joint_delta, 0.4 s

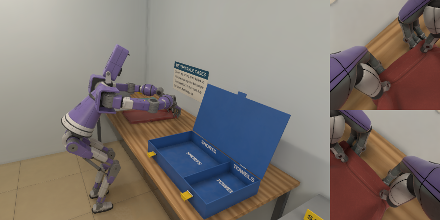R joints 114 18 -84 57 70 -54 29, 709 -41 17, -7 8 -99, 96 27 -5, 0, tips 18 48 121, 22 59 125, 4 55 123, -13 56 122. L joints 111 23 -79 60 68 -54 26, 709 75 17, -6 -10 -99, -96 27 3, 0, tips 16 -45 120, 20 -59 125, 4 -57 124, -13 -54 122. Torso joints 320. Base. Camera -193 -1614 789, 42 83 -37, 90 -43 6

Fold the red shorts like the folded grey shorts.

R525555501627437483586500t499504499i498491497m500501501r500499499 L519554504624434484587500t500495499i500510497m501503499r500502500 B500500500
